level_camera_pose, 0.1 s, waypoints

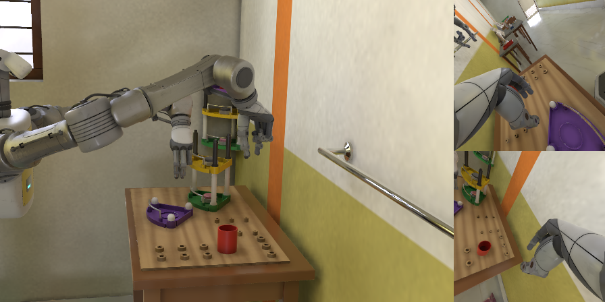R 76 323 1445, 0 100 0, 62 0 78, 17, tips 15 27 134, 17 75 135, 7 47 80, -11 43 71. L -143 476 1797, 0 100 1, -21 -1 98, 51, tips 13 -17 134, 25 -84 136, 7 -84 135, -11 -44 71. Base. Camera 663, 1 22 98, 100 -3 0
R519581611500600500562500578017t500500500i500500500m500500500r500500500 L464619699500600501479499598051t500500500i500500500m500500500r500500500 B500500500

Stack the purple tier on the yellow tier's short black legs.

R519581611500600500562500579016t500501500r500501499 L460644690500600500480500598051t500501500
